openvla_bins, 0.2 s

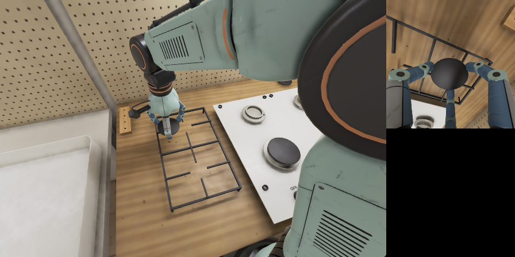R -84 -12 534, 0 61 80, -16 -79 60, 68, tips 0 -45 146, 35 20 146, -36 20 146. Base. Head -17 53. Camera 1349, 0 -61 -79

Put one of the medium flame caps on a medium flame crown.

128 128 128 128 128 128 96 128 128 128 127 128 128 128 129 129 128 113 128 128 128
